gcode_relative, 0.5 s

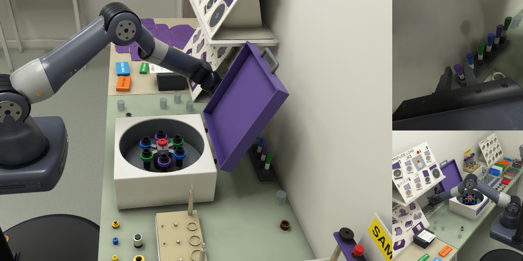R 780 99 91, 71 -49 -51, -56 -83 0, 28. Base. Camera 400 -862 792, 16 78 -61, 99 -16 6

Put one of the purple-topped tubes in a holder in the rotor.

G91 G1 X3.1 Y-1.9 Z-1.7 A0.0 B0.0 C0.0 S9.7
